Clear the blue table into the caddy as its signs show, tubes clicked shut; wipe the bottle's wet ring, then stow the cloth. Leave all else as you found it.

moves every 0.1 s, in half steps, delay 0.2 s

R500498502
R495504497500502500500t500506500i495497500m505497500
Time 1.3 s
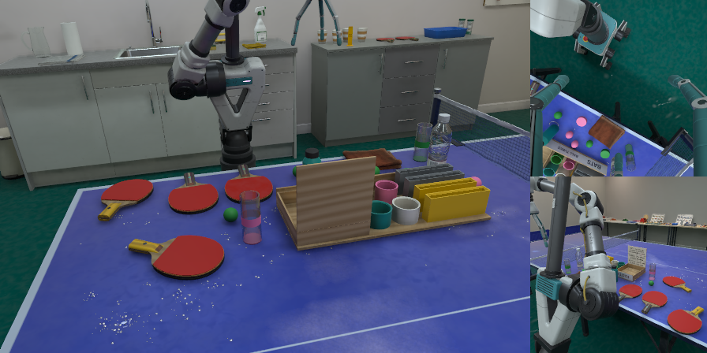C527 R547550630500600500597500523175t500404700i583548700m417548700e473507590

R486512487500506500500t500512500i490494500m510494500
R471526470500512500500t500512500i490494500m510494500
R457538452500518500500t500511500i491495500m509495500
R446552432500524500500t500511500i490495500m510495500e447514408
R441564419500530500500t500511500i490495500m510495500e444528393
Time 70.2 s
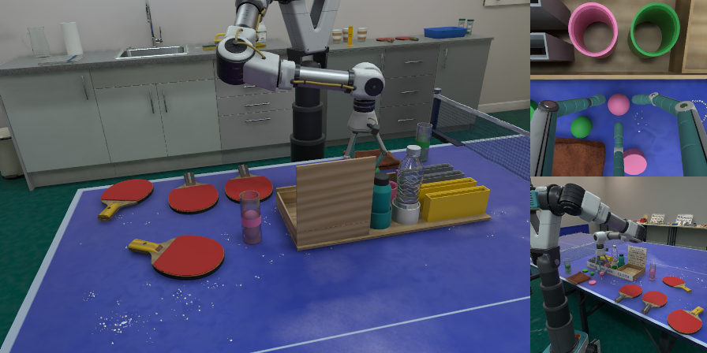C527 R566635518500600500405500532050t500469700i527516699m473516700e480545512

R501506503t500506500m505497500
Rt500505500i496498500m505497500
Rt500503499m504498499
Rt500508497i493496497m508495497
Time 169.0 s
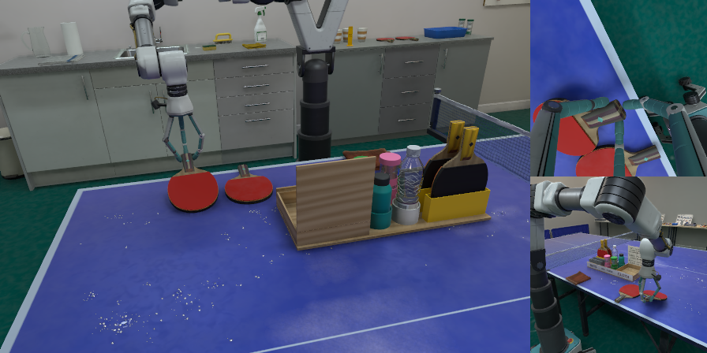C527 R432619539500600500571500570029t500475699i512507697m480513699e404501612

R523384425
R525396413500502502500
R527414407
R527434407
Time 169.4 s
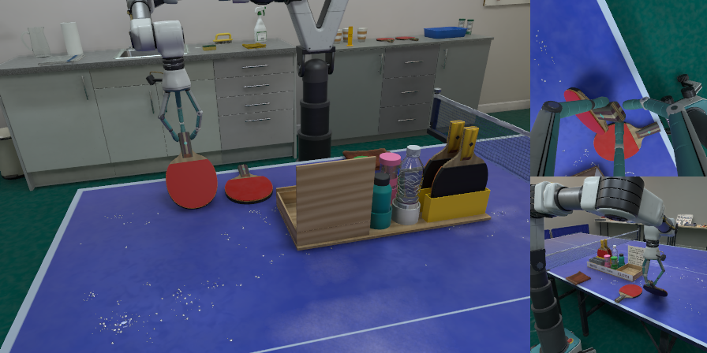C527 R434599528500600500571500570029t500475699i512507697m480513699e405501607

R524456417e519504424
R519474434e518500438
R513484458e513498458
Re506500479
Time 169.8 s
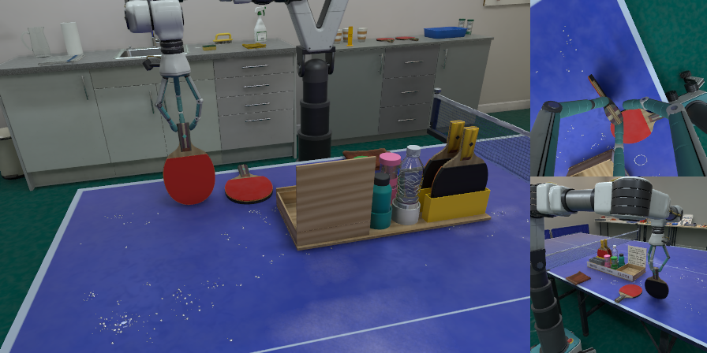C527 R438589515500600500572500570029t500475699i512507697m480513700e407502597

R505494495
hold
hold
hold
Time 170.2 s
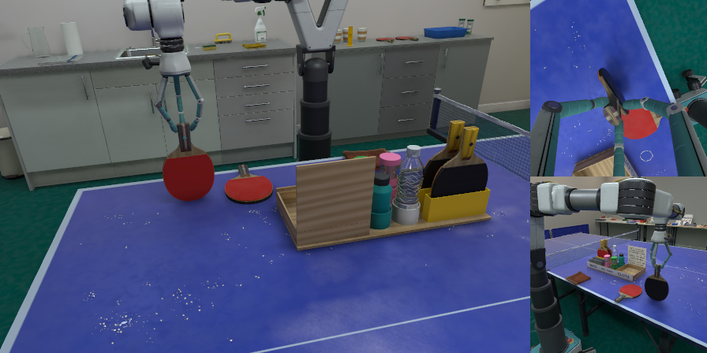C527 R439588509500600500572500570029t500475699i512507697m480513700e409502592

R502492502t500508498i497498499m509490496
R502490502t500516495i488493495m518484492
R502482502500498500500t500524492i479488491m528479487
R504478503500496500500m527478487
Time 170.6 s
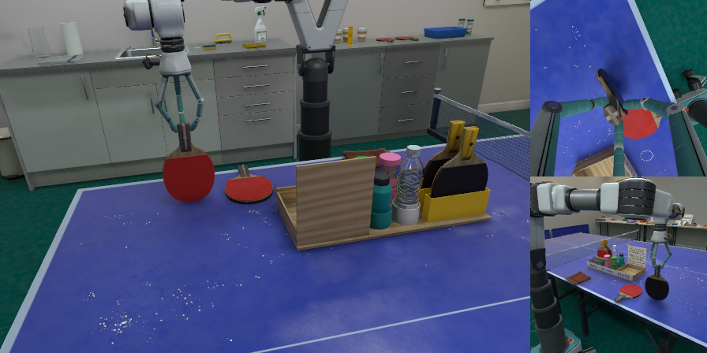C527 R439588509500600500572500570028t500475699i511506696m480512699e409502592

R504474503500492500500t500525492i486492494m527475487
R506474503500488500500m527474487
R512476504500482500500
R522476504500474500500m526473486
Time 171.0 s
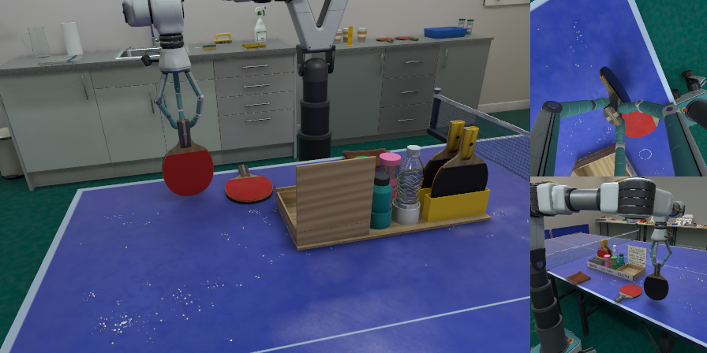C527 R439585509500600500570500571020t500477698i504502693m482514699e409502592

R536476504500466500500
R548474504500460500500m525472486
R562474506500456500500
R574474506500452500500
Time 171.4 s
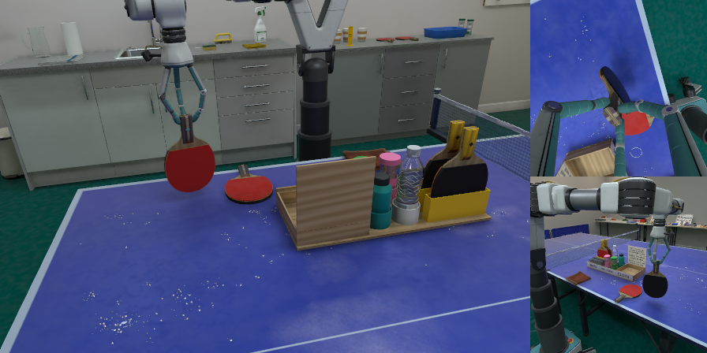C527 R442582509500600500561500580020t500477698i503502694m482513699e409501591

R584472506500450500500e511494467
R592472505500450500500i487494494m525471486e514494464
R598472506500452500500e517492460
R602474509500452500500e520494455
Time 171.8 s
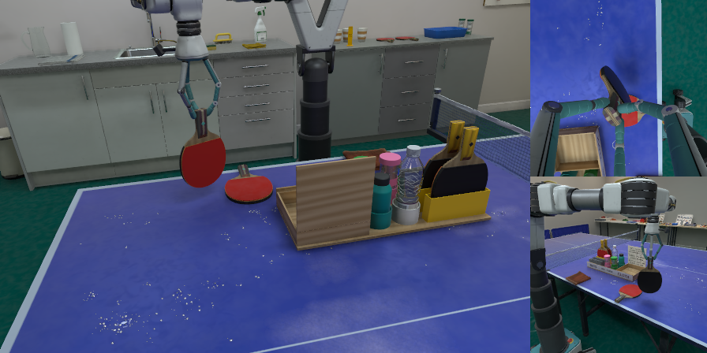C527 R453578509500600500538500593020t500477698i503502694m482513699e411501587

R604474509500450500500e524494453
R606474509500450500500e529496450
R606472509500450498500e531494446
R608474510500452498500t500524492i488494495m525470486e534494443
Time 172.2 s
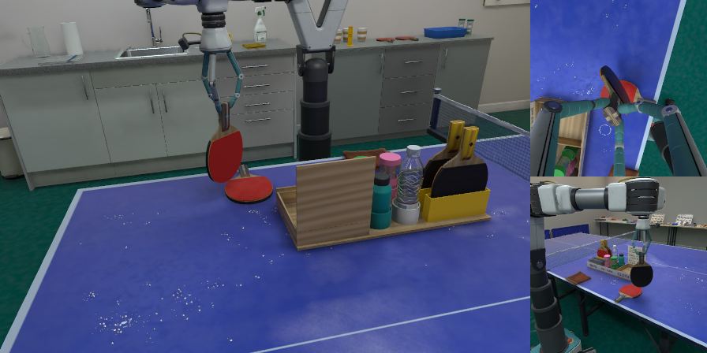C527 R469574510500600500511500599020t500477698i503502694m481512699e414500579

R610472508500452498500e540492442
R612474510500450500500e545494438
R612472508500450500500e549494437
R612474510500450500500i490495495e553492438
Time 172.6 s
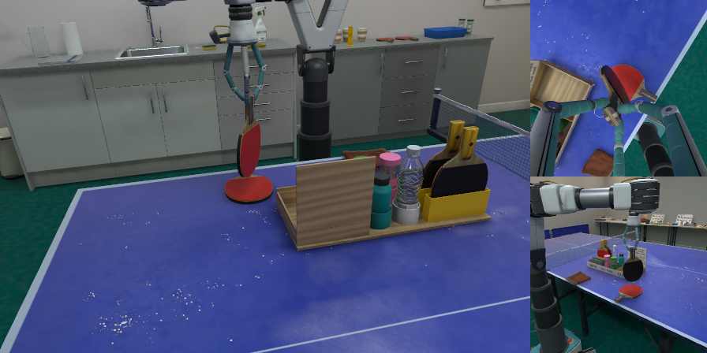C527 R489570511500600500479500598020t500477698i502502694m480512699e422498567

R612474510500452500500e557488438
R612474510500450498500
R614476511500450498500
R614474511500450498500i491495496
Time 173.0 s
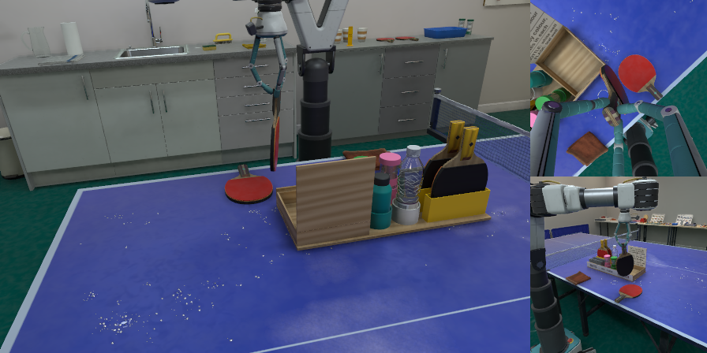C527 R504567512500600500455500589020t500477698i502502694m480511699e430497558

R614476511498452500500
R614476511498452500500
R612476508498452500500
R614476507500450500500e585484451
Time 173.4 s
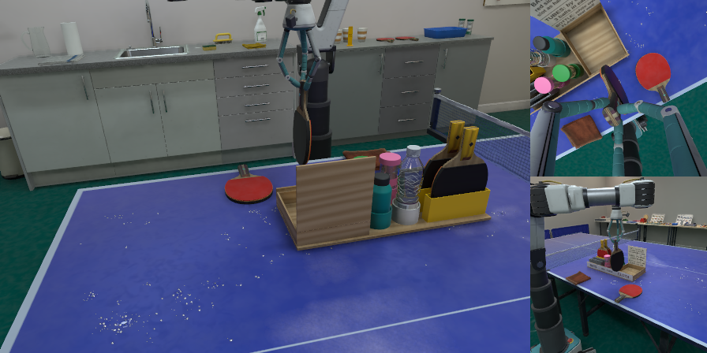C527 R523563513500600500432500573020t500477698i502502694m480511699e442495548

R615478505500450500500
R615480505500450500500
R615482503498452498500t500524493i492495496m526470485
R614484499498452498500
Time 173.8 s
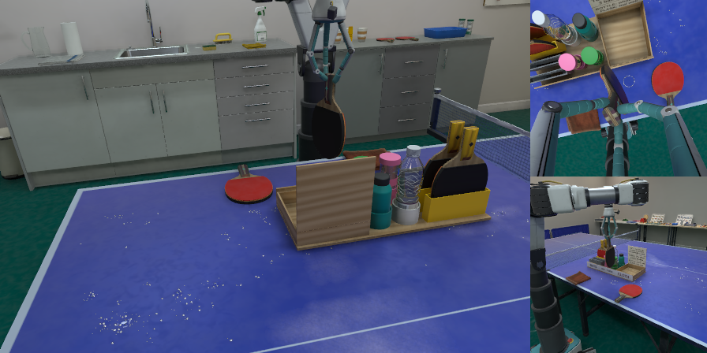C527 R544560514500600500412500548020t500477698i502502694m480511699e461492537

R614486495498452498500
R615488491500450500500
R614492484500450500500i493495497
R613494480500450500500
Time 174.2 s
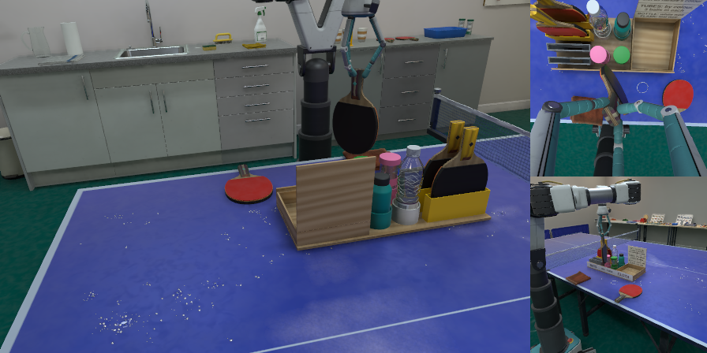C527 R560558513500600500403500526020t500476698i502502694m480511699e474492532

R611498476498450498500
R610500472498450498500
R607502467498452498500
R604504462498452500500
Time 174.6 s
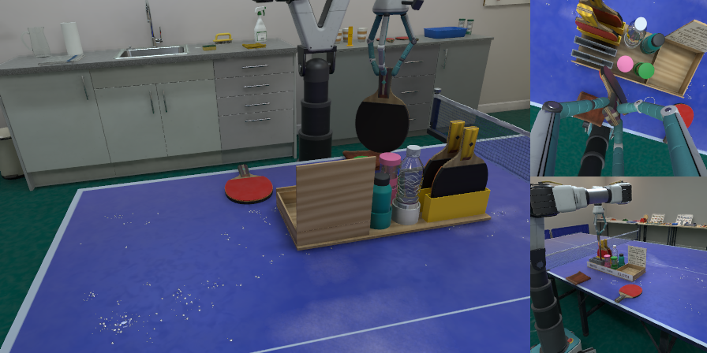C527 R579557510500600501400500497020t500476698i503502694m480511699e493491529

R598508457498452500500
R591512454498450500500t499525492i494496497
R581516453498452500500
R571518453498454500500
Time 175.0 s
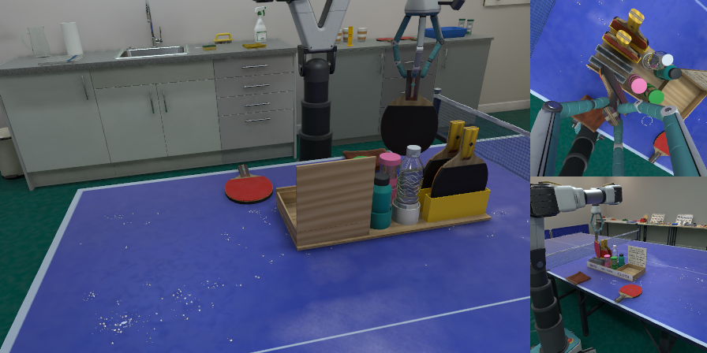C527 R598558502500600501406500467020t500476698i503502694m480511699e516492530

R558518455498460498500
R545516459498464498500
R534514467498472498500
R522510477498478500500
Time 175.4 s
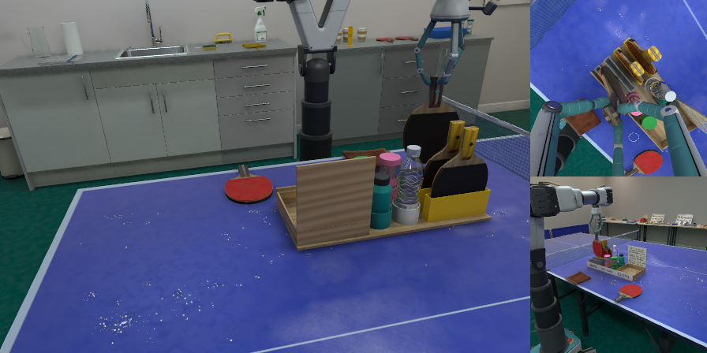C527 R609562494500600501417501444020t500476698i503502694m480511699e531494534

R514506486498486500500
R509502493
R504500499498496500500
Rt499524493i495496498m527471485
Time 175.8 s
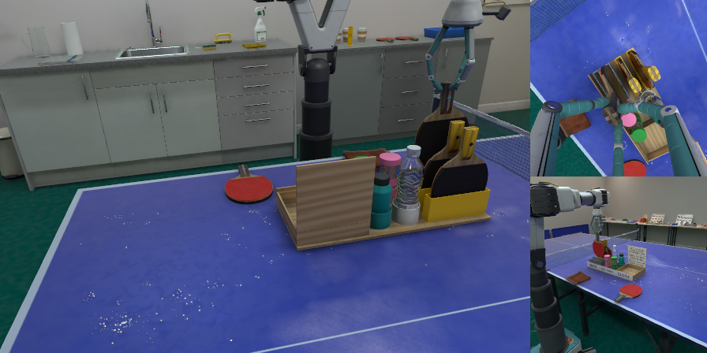C527 R613564490500600501424501435020t500476698i503502694m480511699e536495536

hold
hold
hold
hold
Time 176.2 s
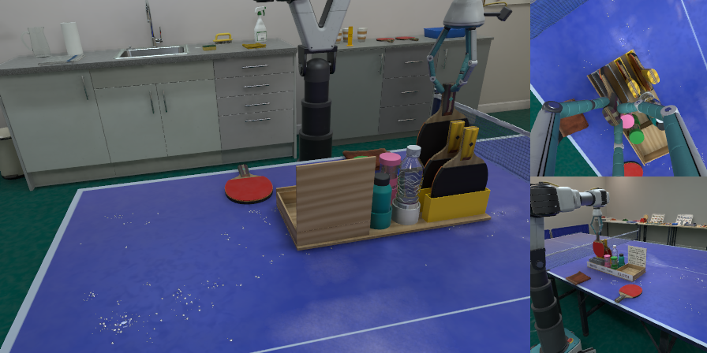C527 R613564489501600500425500433021t500476699i503502694m480511699e536495536

hold
hold
R499498506
R497500506t499524492i495496497m527472485
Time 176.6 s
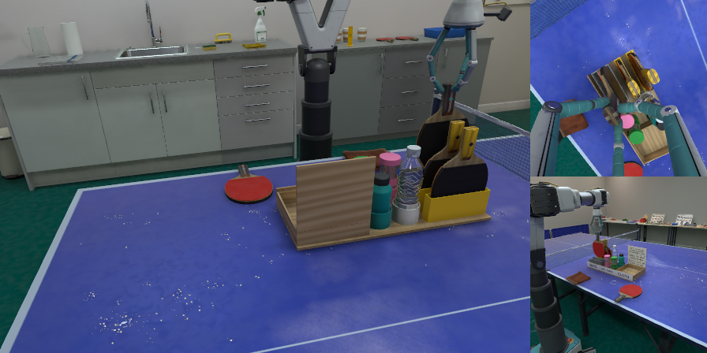C527 R613564489501600500425500433021t500476699i503502694m480511699e536495536

R495504505t499524492
R493508505t499524492
R493512505t499524492i496496497
R493514505t499524493
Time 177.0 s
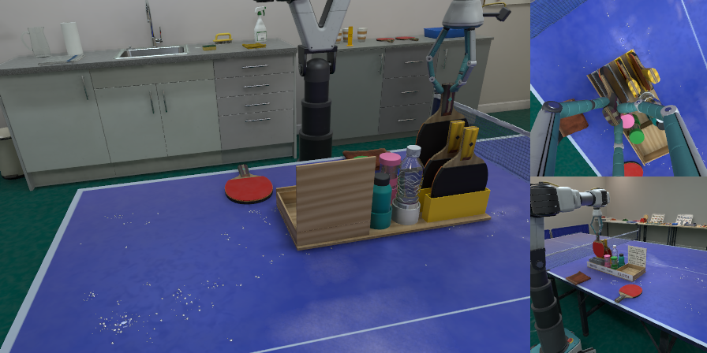C527 R613565489501600500425500433021t500476698i503502694m480511699e535495536

R495514505t499524493
R497512506t499524493
R499510504t499524493
R501506504t499524493
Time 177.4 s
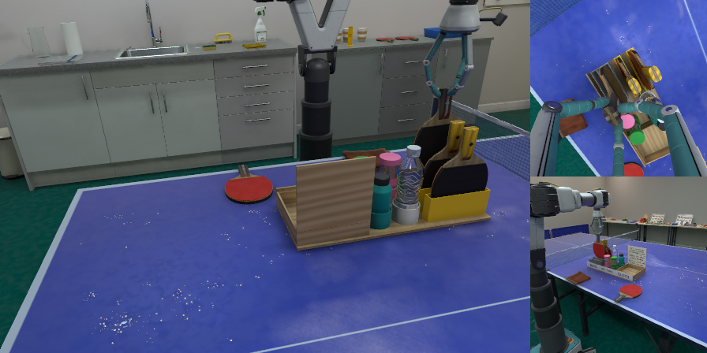C527 R611567490501600500425500433021t500476698i503502694m480511699e534497535

Rt499524492
Rt499524492
Rt499524492
Rt499524493
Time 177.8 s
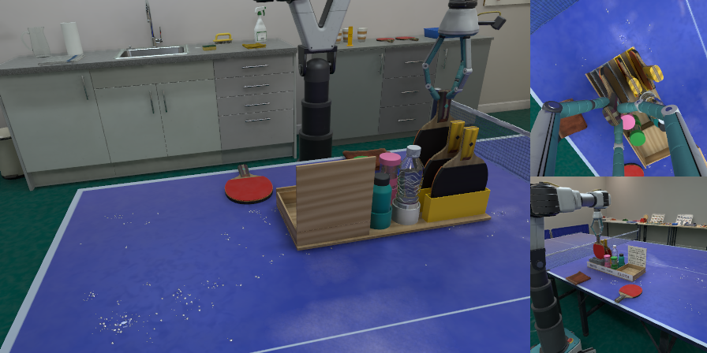C527 R611569490501600500425500433021t500476698i503501694m480511699e533498535

Rt499524493
Rt499524493
R501504504t499524492
R501514504500500502500t499524492
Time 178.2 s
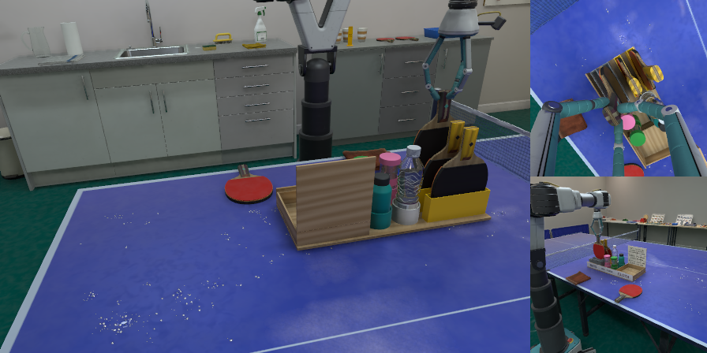C527 R611569490501600500425500433021t500476699i503502694m480511699e533498535

R503532505t499524492
R505548505500502502500t499524493
R507558507500502502500t499524493
R507558507t499524493i495497498
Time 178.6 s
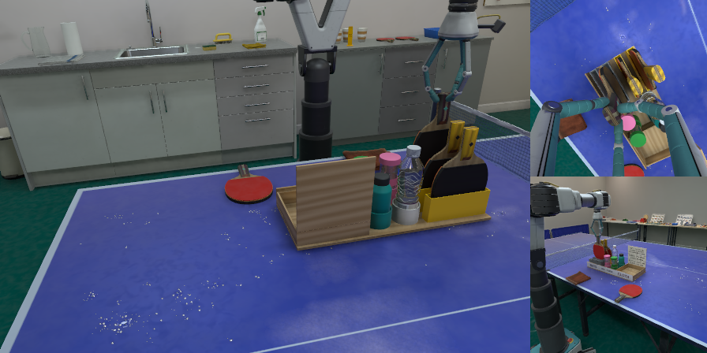C527 R611573490500600500425500433021t500476698i503502694m480511699e534500535

R507552507498500502500t499524492
R507540507498500502500t499524492
R503528507t499512497i498498499m515486494
R501516504t500500501i500499500m500500501
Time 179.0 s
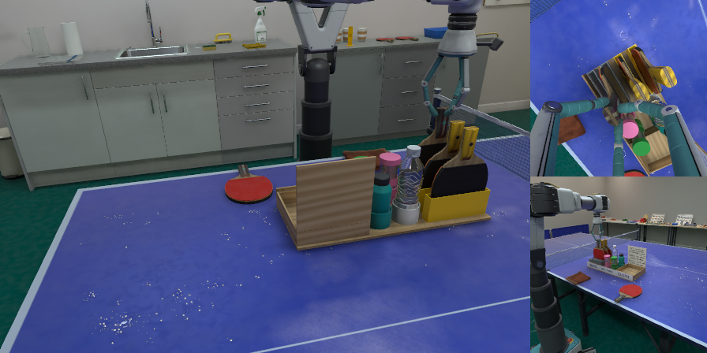C527 R612581490499600500425499434021t500476698i503502694m480511699e536504536

R502506502t500499500i501500500m499500500
R502502502t500498500i502501500m498500500
Rt500498499i502501500m499500499
Rt500498500i503502500m498500500
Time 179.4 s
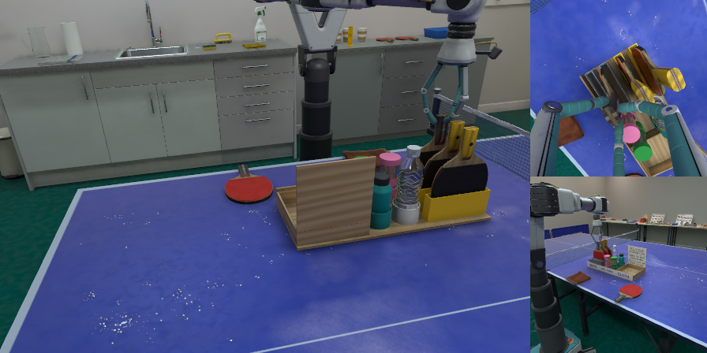C527 R612585491498600499425498434024t500475699i504502694m479513700e536506536

Rt500497500i503502500m497501500
Rt500499500
Ri504502501m499501500
Rt500502500i512507503
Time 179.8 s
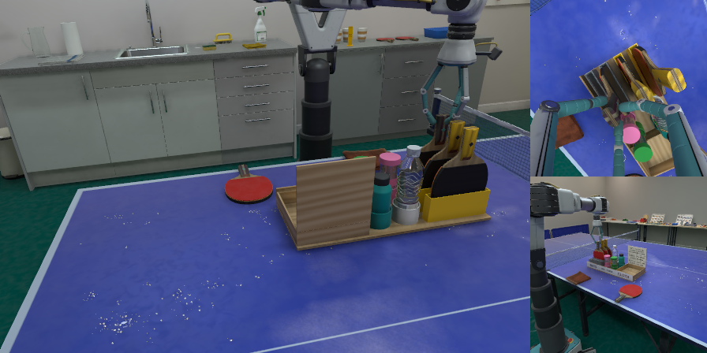C527 R613586491498600499425498434030t500472699i507504694m476514700e536506536

R499494504t500501501i513508504
R498484510i512507504
R497470518t500497501i509505503m498501500
R490454527500494502500i505503501
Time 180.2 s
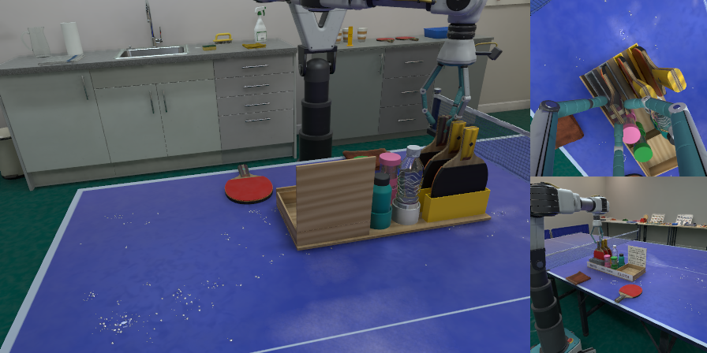C527 R613586491498600499425498434037t500473699i517510697m475514700e536506536

R476446533500488502500
R449454540500480500500i501501500
R420470546502476500500
R395494550502474500500
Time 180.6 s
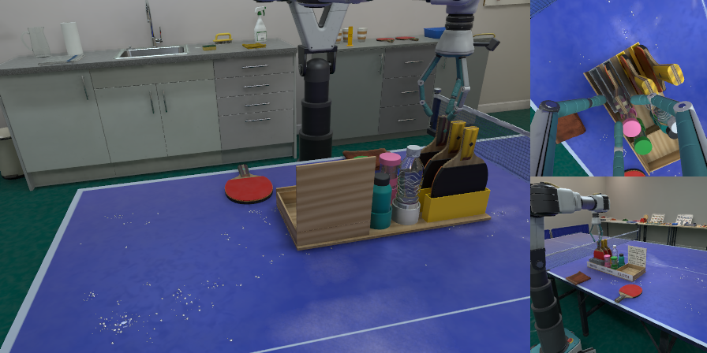C527 R610579494498600499427498431047t500470700i525515699m474515700e529501533

R380514553502474500500i501500500
R375530554502474500500
R375540554502474500500
R377546555504476501500
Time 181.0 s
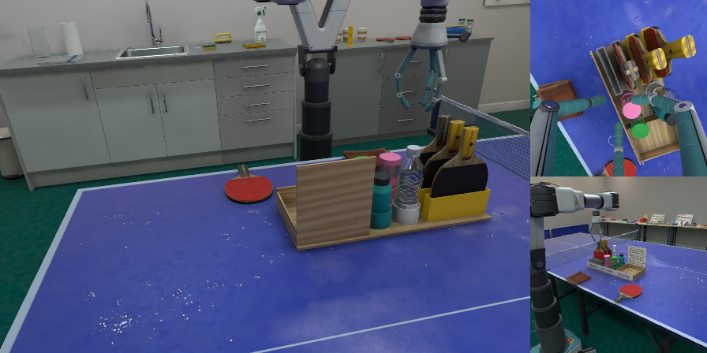C527 R596577501499600498437498423047t500470700i526515699m474515700e512501529

R380548553504476501500
R380548553502478500500
R380550553502478502500
R379550555502478502500
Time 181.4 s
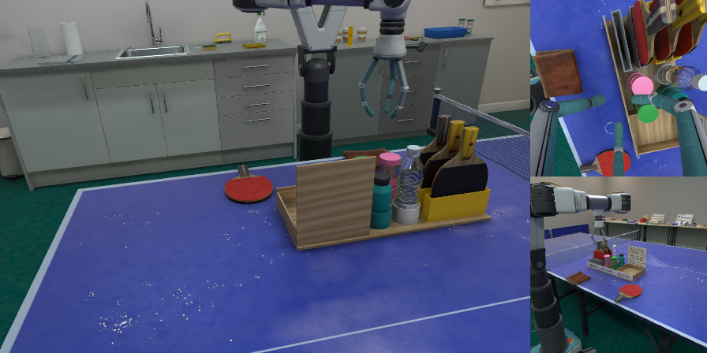C527 R573585510499600499450499413048t500470700i526515699m474515700e484505530

R381552555502478502500e385514536
R381552555502478500500
R381550555502478500500
R381552555502478500500
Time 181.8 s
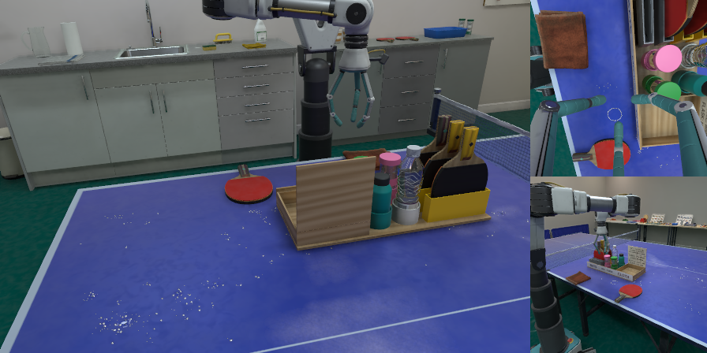C527 R555593518499600499460499409048t500470700i526515699m474515700e469508534

R381552555502478500500
R381552555500478500500
R381550555500478500500
R383552560500478500500
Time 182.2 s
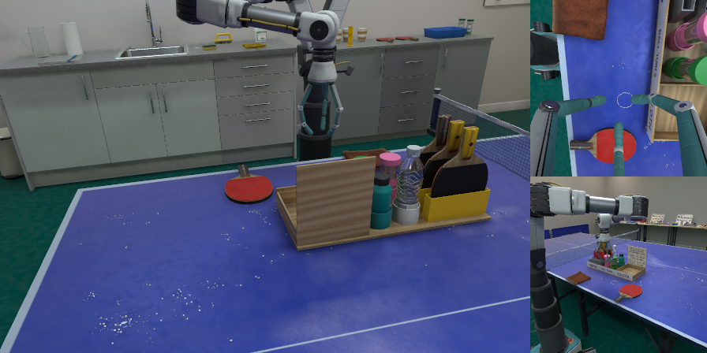C527 R535602526499600499472499404048t500470700i526515699m474515700e451510542

R383552558502478502500
R383552558502480502500
R383552558502478500500
R385552560500478500500e416490604
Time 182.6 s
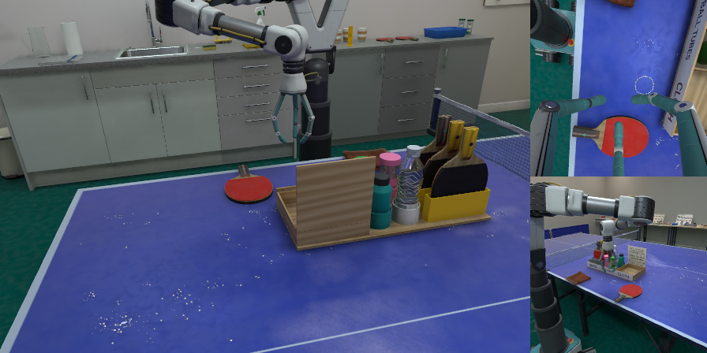C527 R513612537500600499485499401048t500470700i526515699m474515700e430512559

R385554560500478500500
R387554560500478500500
R391558559500476500500
R402558553500476500500
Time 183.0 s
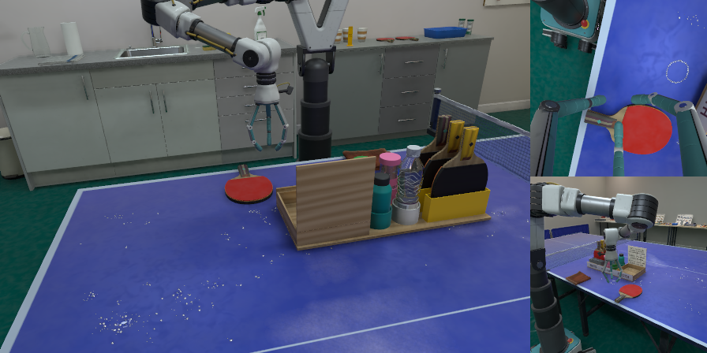C527 R493621546500600499498499400048t500470700i526515699m474515700e417511576

R418556545500478500500
R444548531500480502500
R468540519500484502500
R487524508
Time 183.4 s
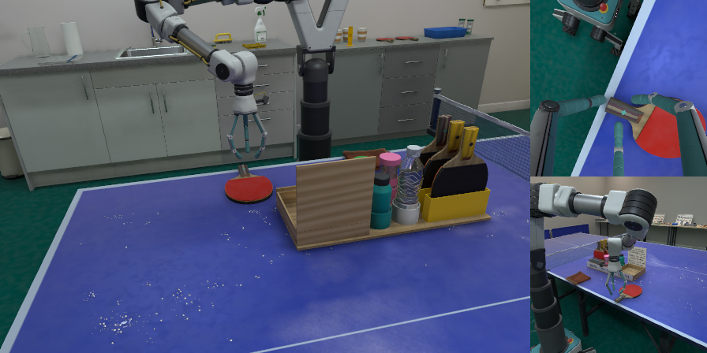C527 R479630553500600500510500400048t500470700i526515699m474515700e411510587

hold
R500502502500498500500
hold
hold
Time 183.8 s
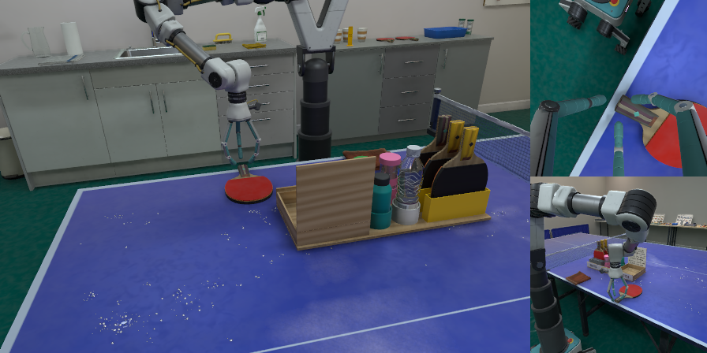C527 R474635555500600500517500401048t500470700i526515699m474515700e411510588

R504498503
hold
R504500503
R502512500
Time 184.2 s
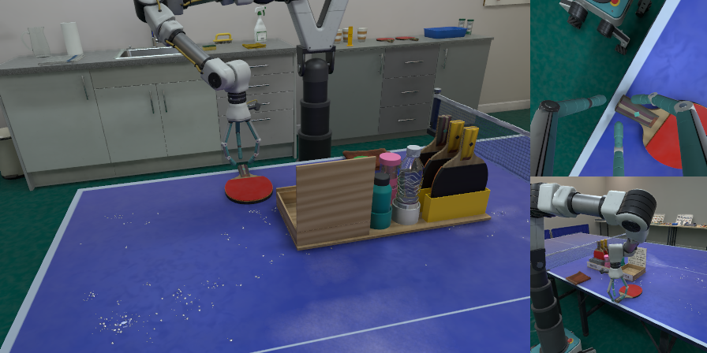C527 R474635555500600500517500401048t500470700i526515699m474515700e411510588

R502524498
R502532498
R502530500t500504500i498499500m503498500
R502522502t500509500i493496500m508495500
